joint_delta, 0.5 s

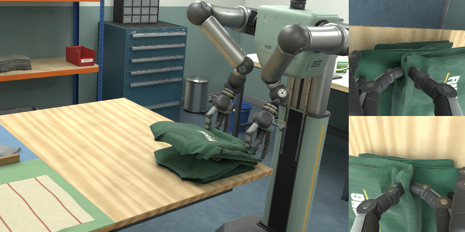R joints 101 -3 -133 130 -70 -46 41, 412 -60 92, 56 4 -83, -83 -5 -56, 3, tips 0 -11 144, 23 87 142, 0 10 146, -23 76 145. L joints 98 13 -138 138 -75 -56 42, 402 162 91, 57 2 -82, 82 5 57, 2, tips 0 10 144, 23 -78 145, 0 -9 146, -23 -77 145. Torso joints 782. Base. Camera 1627 1265 733, -58 -75 -32, -80 59 8

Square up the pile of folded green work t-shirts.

R489479486487479486529497t500518491i500501499m500471484r500501500 L494488493490486492520498t500483491i500500500m500528484r500499500 T499 B500500500
